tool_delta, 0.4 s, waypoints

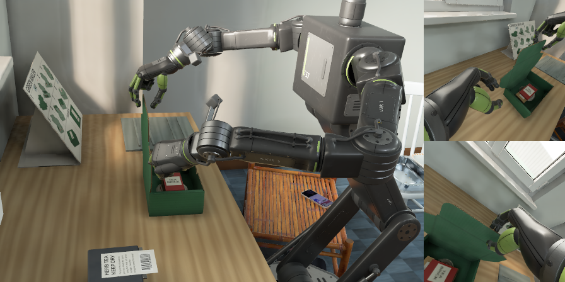R -150 462 1212, -18 98 -4, -96 -19 -20, 26, tips 15 26 124, 24 67 125, 6 67 125, -10 40 66, -21 39 60. L -50 516 957, 9 77 63, 99 0 -14, 28, tips 15 -25 125, 24 -68 125, 6 -69 126, -10 -40 66, -21 -39 60. Base. Camera 739, 3 42 91, 100 -7 0

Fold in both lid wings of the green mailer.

R500496519495500500488t500505500i500492500m500492500r500501500l500501499 L500500500500500500501t500500500i500499501m500500500r500500499l500500500
